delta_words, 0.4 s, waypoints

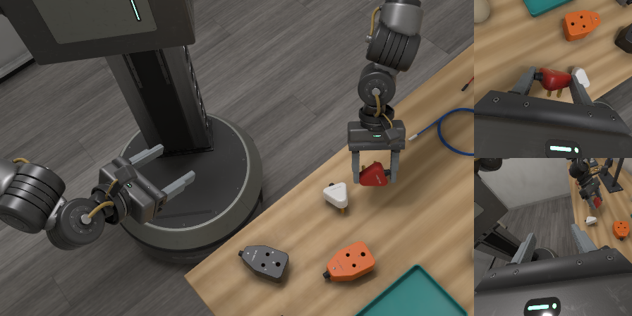R -208 834 474, 60 40 69, 73 8 -68, 70. L 176 1059 547, -1 84 -54, -100 2 4, 65. Camera 1154, -10 86 50, 99 11 0

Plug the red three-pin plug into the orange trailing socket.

R right 25 down 17 near 31 tipnear 10 ccw 1 tipright 10 L left 68 up 37 near 33 tipaway 10 cw 26 tipleft 7 close 6
